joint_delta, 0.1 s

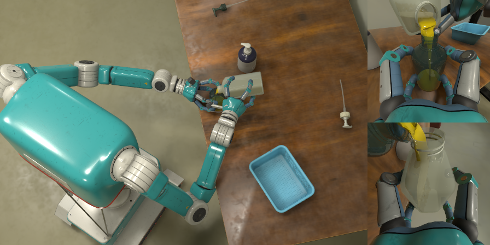R joints 5 28 11 125 -142 46 -149, 523 -360 150, 96 21 -18, 27 -50 82, 82, tips 0 -49 123, 45 0 123, 0 47 123, -48 0 123. L joints 54 -8 -55 60 -111 12 -79, 467 -282 60, 30 -94 -17, -63 -33 70, 79, tips 0 47 123, 45 0 123, 0 -46 123, -47 0 123. Torso joints 319. Camera -149 -729 1927, 24 25 -94, 56 -83 -8

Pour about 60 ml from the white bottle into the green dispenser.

R500500501501500501501485t500516498i477500496m500476496r525500496 L500500499500503498498485t500488499i479504496m501519497r521504497
